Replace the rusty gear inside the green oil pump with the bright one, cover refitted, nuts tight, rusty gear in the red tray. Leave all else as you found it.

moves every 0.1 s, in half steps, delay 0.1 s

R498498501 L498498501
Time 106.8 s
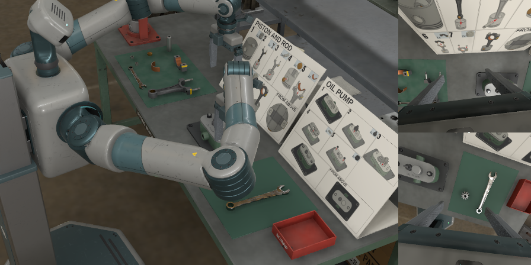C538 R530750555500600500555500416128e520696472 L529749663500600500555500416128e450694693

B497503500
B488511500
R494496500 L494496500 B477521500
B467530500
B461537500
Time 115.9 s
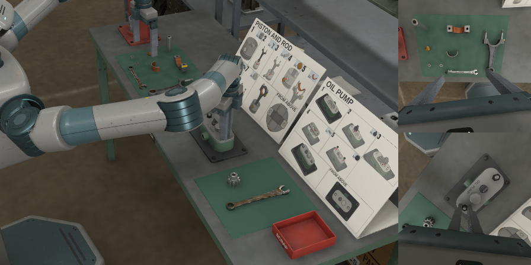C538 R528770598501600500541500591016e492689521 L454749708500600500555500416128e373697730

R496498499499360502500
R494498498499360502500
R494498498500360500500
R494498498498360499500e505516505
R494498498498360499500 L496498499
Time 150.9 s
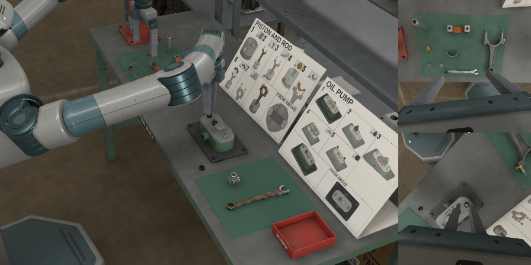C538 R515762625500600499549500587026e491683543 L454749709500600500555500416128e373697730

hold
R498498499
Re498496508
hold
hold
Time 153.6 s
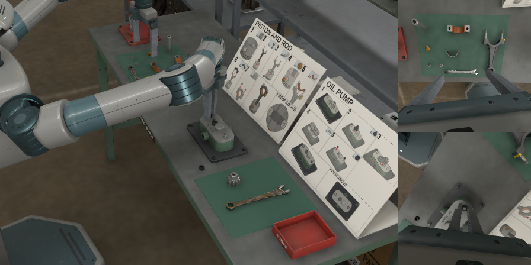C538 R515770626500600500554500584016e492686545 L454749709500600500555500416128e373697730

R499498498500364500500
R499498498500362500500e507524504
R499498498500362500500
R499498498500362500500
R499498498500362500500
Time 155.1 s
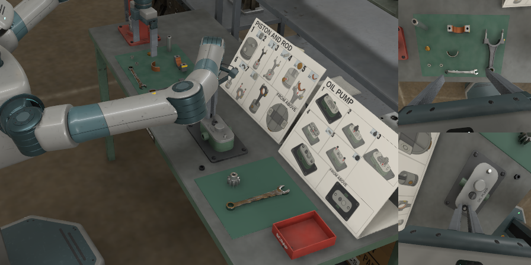C538 R515769626500600500449500414016e495699543 L454749709500600500555500416128e373697730

R499498498500362500500
R499498498500360500500e502512507
R499498498500360500500
R499498498501362498500
R499498498501370498500
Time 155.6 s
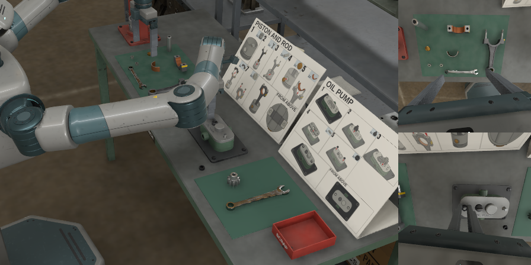C538 R515769626500600500540500408016e496701543 L454749709500600500555500416128e373697730

R499498498501384498500
R499498498498422499500
hold
hold
R499498498500498500500
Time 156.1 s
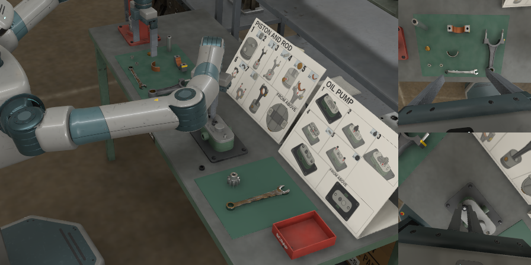C538 R515769626500600500591500459016e496703543 L454749709500600500555500416128e373697730

hold
hold
R499498498500500500510
R499498498500502500508
hold
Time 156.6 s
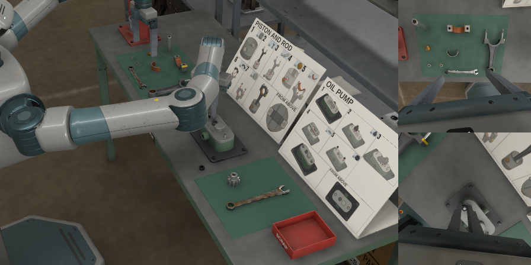C538 R515769626500600500592500460024e496704542 L454749709500600500555500416128e373697730

hold
R498498501500508500500
R498498501500546500500e498492508
R498498499500590500500
R498498499501622498500
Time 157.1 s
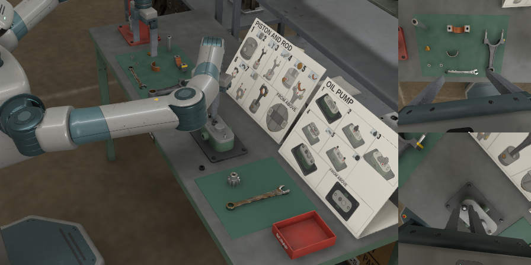C538 R515769626500600500580500440024e496702543 L454749708500600500555500416128e373697730

R497498497500634500500
R498498499500638500500
R498498499500640500500e497488510
R498498499500640500500
R498498499500638500500
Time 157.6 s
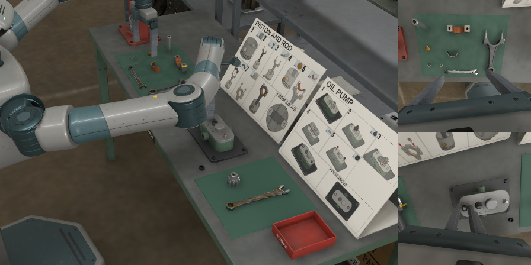C538 R515770626500600500490500401024e495700543 L454749708500600500555500416128e373697730

R499496498500638500500
R499498498501638498500e497486505
R498498499501640498500
R498498499501638498500
R498498499502638501500
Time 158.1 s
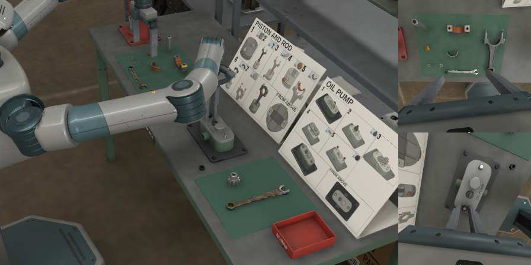C538 R515770626500600500414500449024e495697543 L454749708500600500555500416128e373697730

R499496498502638501500e497484505
R499498498502640501500
R498496499500638500500
R498498499500638500500
R498498499500638500500
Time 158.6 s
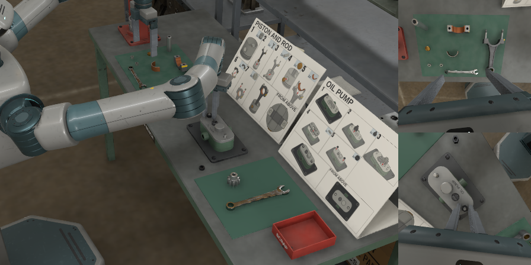C538 R515769626500600500418500558024e494693544 L454749708500600500555500416128e373697730

R498498499500640500500e493480511
R498498499500638500500
R498496499501638498500
R497498497500638500500
R499498498500640500500
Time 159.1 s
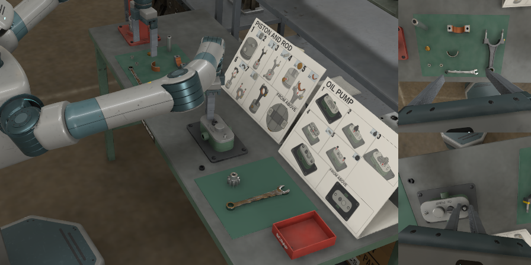C538 R515769626500600500498500600024e493689544 L454749709500600500555500416128e373697730

R499498498500636500500
R498498499500618500500e493480519
R498496499500594500500
R498496499500558500500
hold
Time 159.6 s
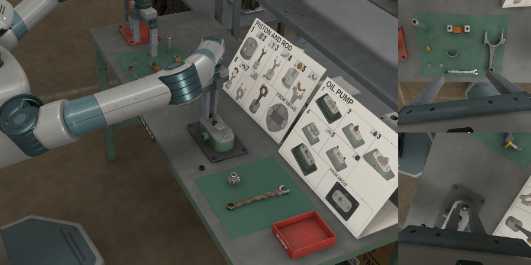C538 R515769626500600500576500565024e491685545 L454749709500600500555500416128e373697730

hold
R498498499500502500476
hold
hold
hold
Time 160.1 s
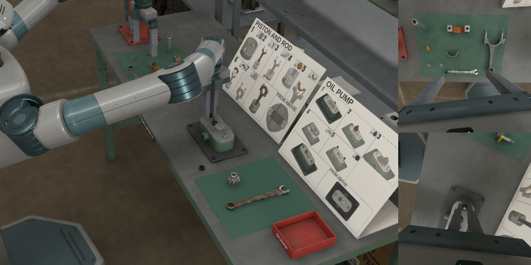C538 R515769626500600500581500559016e491684546 L454749708500600500555500416128e373697730

R498498499500492500500
R498498499500452500500
R498498499500408500500
R498498499500376500500
R498498499500366500500
R498498499500362500500e507524498
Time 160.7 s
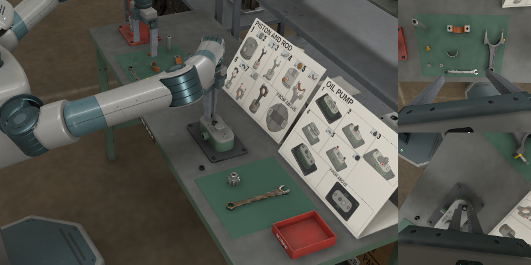C538 R515769626500600500549500587016e492687545 L454749708500600500555500416128e373697730

R497498497500362500500
R497498497500362500500
R497498497500362500500
R497498497500362500500
R497498497500362500500e505520503
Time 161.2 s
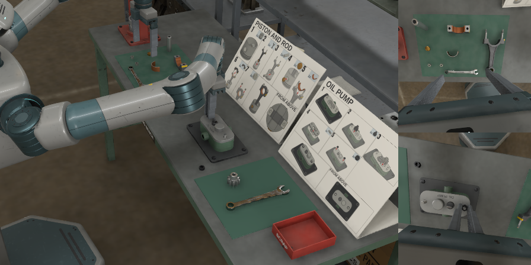C538 R515769626500600500441500581016e494692543 L454749709500600500555500416128e373697730

R497498497500362500500
R497498497500360500500
R499498498498360499500
R499498498498360499500
R499498498498362499500e503516505
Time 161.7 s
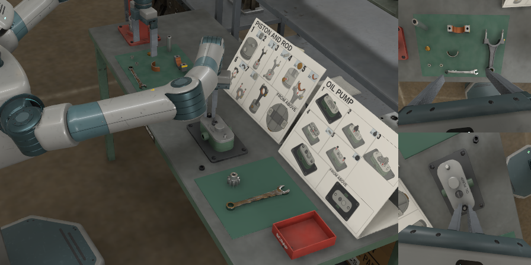C538 R515769626500600500400500500016e494695543 L454749709500600500555500416128e373697730

R499498498500362500500
R499498498500362500500
R499498498500362500500
R499498498498362499500e502516507
R499498498498362499500
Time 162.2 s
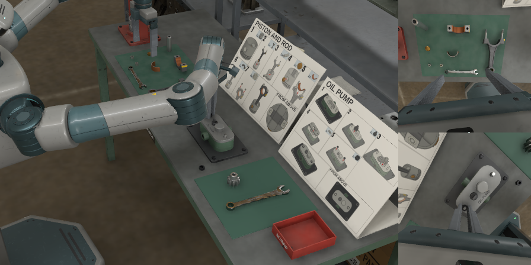C538 R515769626500600500459500409016e495700543 L454749709500600500555500416128e373697730

R499498498498362499500
R499498498500362500500e502512507
R499498498500360500500
R499498498500362500500
R499498498500374500500
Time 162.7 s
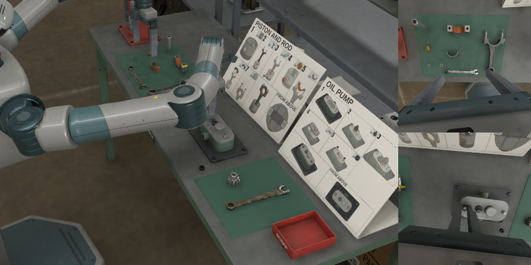C538 R515769626500600500549500413016e496701542 L454749709500600500555500416128e373697730

R499498498500394500500
R498498499500430500500
hold
hold
hold
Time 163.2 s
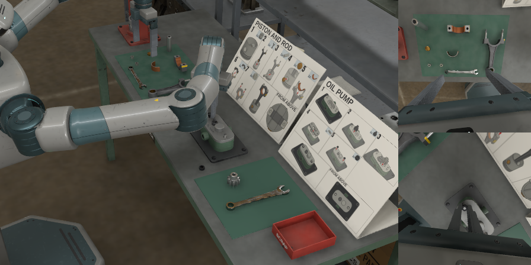C538 R515769626500600500594500465016e496704543 L454749708500600500555500416128e373697730

hold
R499498498500500500510
R499498498500500500508
hold
R498498499
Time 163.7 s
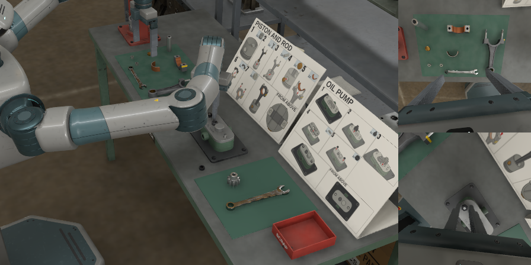C538 R515769626500600500594500466024e496704542 L454749708500600500555500416128e373697730

R498498499500508500500
R498498499500546500500e498490508
R498498499500590500500
R498498499501622498500
R498498499500636500500
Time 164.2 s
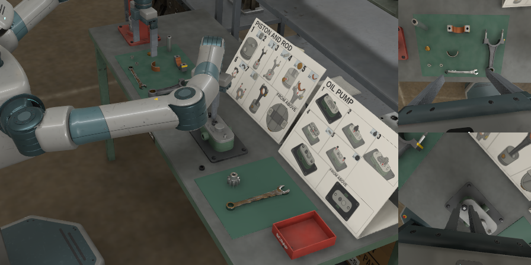C538 R515769626500600500584500445024e496702543 L454749708500600500555500416128e373697730

R498498499500638500500
R498498499500640500500
R498498499500638500500e497488510
R499498498500638500500
R499498498500638500500
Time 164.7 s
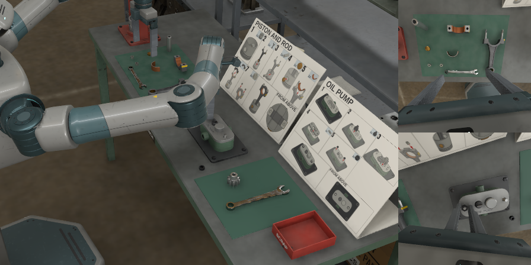C538 R515769626500600500496500400024e496700543 L454749708500600500555500416128e373697730

R499498498500638500500
R498498499501640498500e497486505
R498498499501640498500
R498496499501638498500
R498496499502638501500
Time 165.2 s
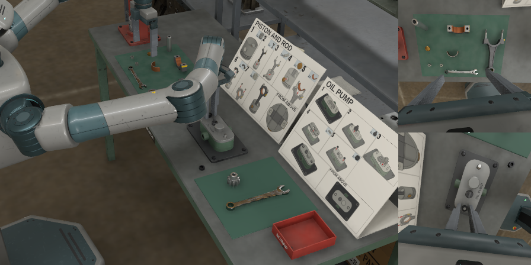C538 R515769626500600500412500453024e495697543 L454749708500600500555500416128e373697730

R498498499502638501500e496484507
R498498499502638501500
R498498499500638500500
R498496499501638498500
R499498498500640500500
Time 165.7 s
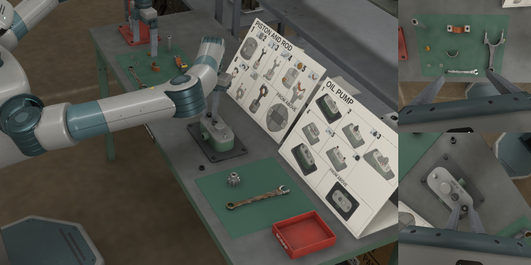C538 R515769626500600500421500561024e494693544 L454749708500600500555500416128e373697730

R497498497500640500500e495484511
R499498498500638500500
R498498499500638500500
R498498499500638500500e492478514
R498498499500636500500
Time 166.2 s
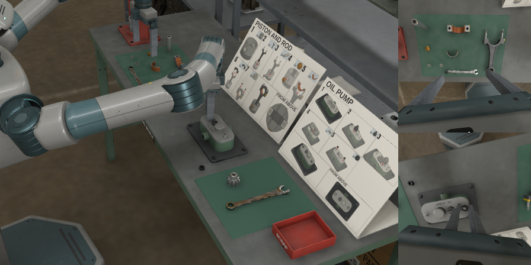C538 R515769626500600500502500600024e493689544 L454749708500600500555500416128e373697730

R498496499500618500500
R498498499500594500500
R498498499500558500500
R499498498
hold
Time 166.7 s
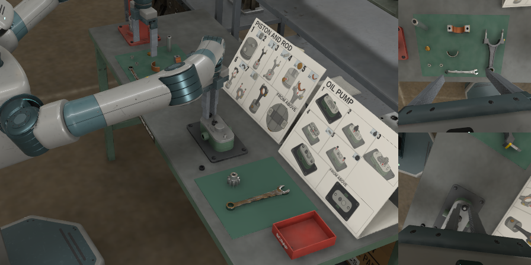C538 R515769626500600500574500567024e491685545 L454749708500600500555500416128e373697730

R499498498500502500476
hold
hold
hold
R498498499500492500500
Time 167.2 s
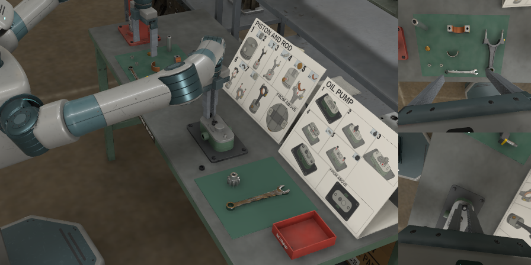C538 R515769626500600500577500564016e491685545 L454749709500600500555500416128e373697730

R498498499500452500500
R498498499500408500500
R498498499500376500500
R498498499500366500500e507522504
R496498499500364500500
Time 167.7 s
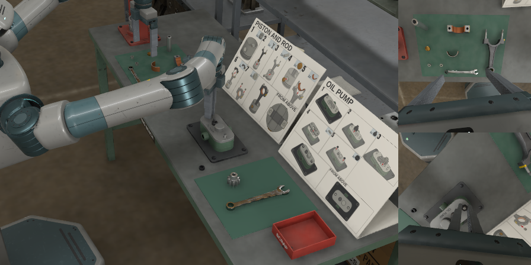C538 R515769626500600500533500594016e492687545 L454749708500600500555500416128e373697730

R497498497500362500500
R497498497500362500500
R497498497500360500500
R497498497500362500500
R497498497500362500500e505520503
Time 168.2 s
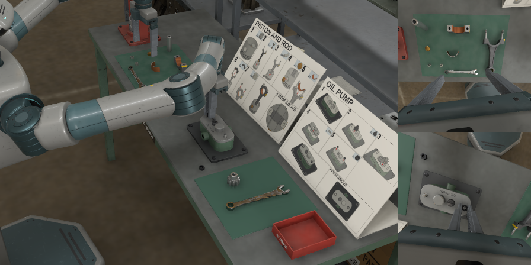C538 R515769626500600500428500570016e494693544 L454749709500600500555500416128e373697730

R497498497500362500500
R497498497500360500500
R499498498500360500500
R499498498500362500500e503518503
R499498498498362499500
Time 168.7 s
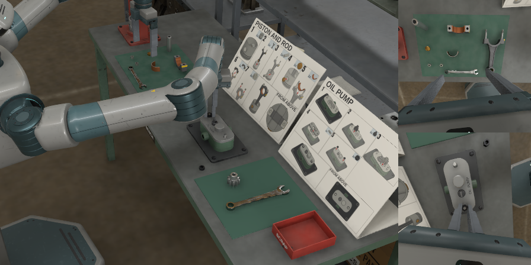C538 R515769626500600500401500483016e495696543 L454749709500600500555500416128e373697730

R499498498498362499500
R499498498498362499500
R499498498500362500500
R499498498500362500500e503514505
R499498498500360500500
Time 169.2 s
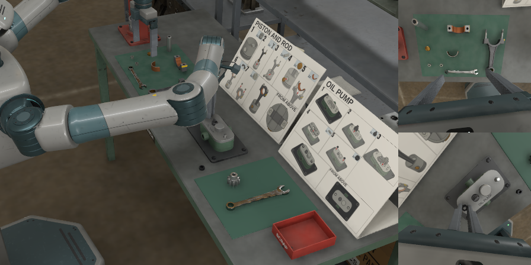C538 R515769626500600500464500407016e495699543 L454749709500600500555500416128e373697730

R499498498498360499500
R499498498498360499500
R499498498498362499500e502514509
R499498498500366500500
R499498498500382500500
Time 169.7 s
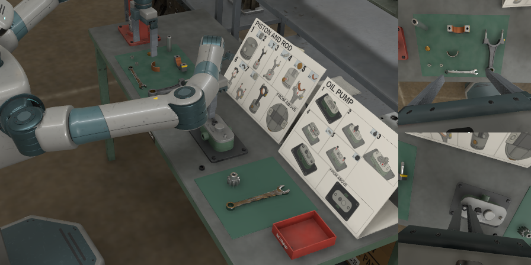C538 R515769626500600500563500422016e496702543 L454749708500600500555500416128e373697730

R499498498500406500500
R498498499500442500500
R498498499500472500500
hold
hold
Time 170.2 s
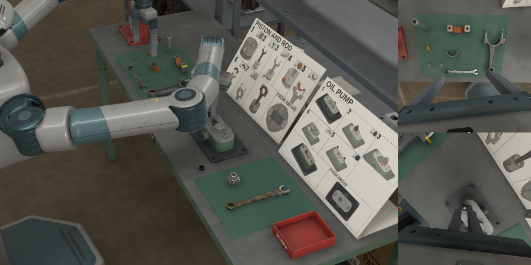C538 R515769626500600500594500466016e496704543 L454749708500600500555500416128e373697730

hold
R498498499500500500510
R498498499500500500508
R499498498500508500500
R499498498500546500500e498492506
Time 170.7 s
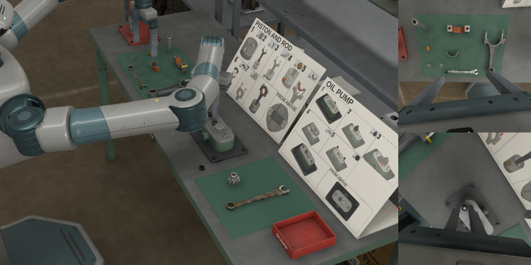C538 R515769626500600500594500465024e496704543 L454749708500600500555500416128e373697730

R499498498500590500500
R498498499500622500500
R498498499500634500500
R498498499500638500500
R498498499500640500500e497486510
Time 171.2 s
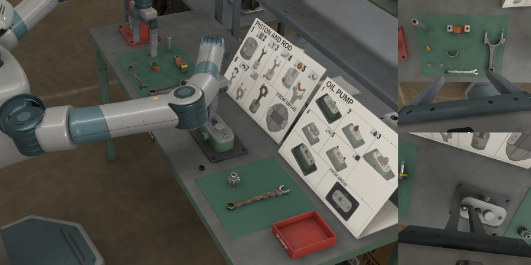C538 R515769626500600500547500412024e496702543 L454749708500600500555500416128e373697730

R498498499501640498500
R498496499501638498500
R498498499500638500500
R499498498500638500500
R499498498500640500500e497486505
